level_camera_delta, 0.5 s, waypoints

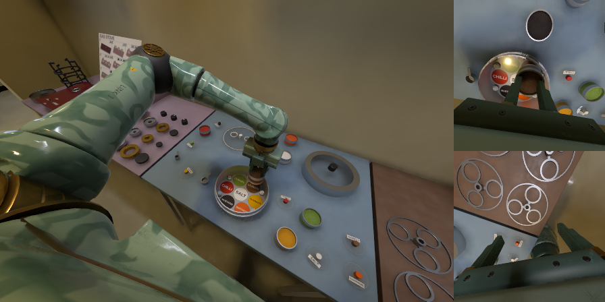R 487 379 -37, 0 100 -1, 9 -1 -100, 110. L 107 443 316, -1 100 0, 87 1 -50, 32. Base. Camera 557, 0 73 68, 100 0 0

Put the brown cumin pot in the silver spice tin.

R500500500 L500545500500500500503 B500500500
